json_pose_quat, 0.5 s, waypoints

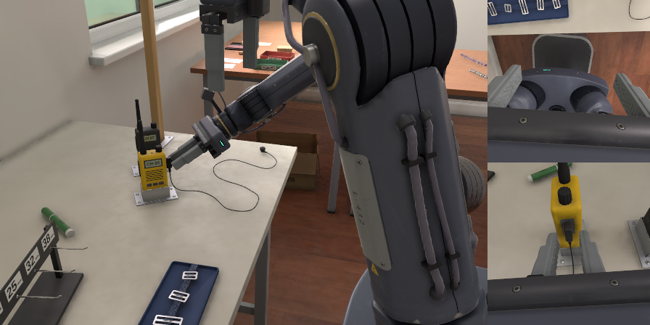R 612 -235 86, 64 58 -50, 67 -74 0, 24. L 377 -25 375, 0 0 -100, 0 -100 0, 110. Base. Camera 139 532 543, 33 -82 -46, -93 -37 0
{"right": {"position": [0.612, -0.235, 0.086], "rotation": [0.180, -0.809, -0.309, -0.466], "gripper": 0.024}, "left": {"position": [0.377, -0.025, 0.375], "rotation": [0.001, -1.000, 0.000, 0.001], "gripper": 0.110}, "base": [0.000, 0.000, 0.000]}

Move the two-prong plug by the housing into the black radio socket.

{"right": {"position": [0.618, -0.229, 0.085], "rotation": [0.179, -0.809, -0.309, -0.467], "gripper": 0.000}, "left": {"position": [0.376, -0.025, 0.375], "rotation": [0.000, -1.000, 0.000, 0.000]}}
